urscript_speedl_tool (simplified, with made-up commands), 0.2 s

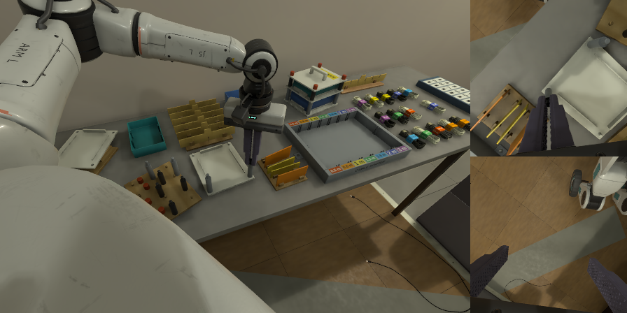R 421 284 -149, 0 100 0, -77 0 64, 128. L 43 422 400, 0 100 0, -96 0 26, 6. Base. Head 40 46. Camera 502, 0 72 70, 100 0 0

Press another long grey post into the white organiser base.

right: speedl(in_tool([0.000, 0.000, 0.000, 0.00, 0.00, 0.00]), a=5)
right: rq_move(0)
left: speedl(in_tool([0.001, 0.000, 0.005, 0.00, 0.00, 0.00]), a=5)
left: rq_move(255)
set_base([0.000, 0.000, 0.00])
set_head([0.00, 0.00])
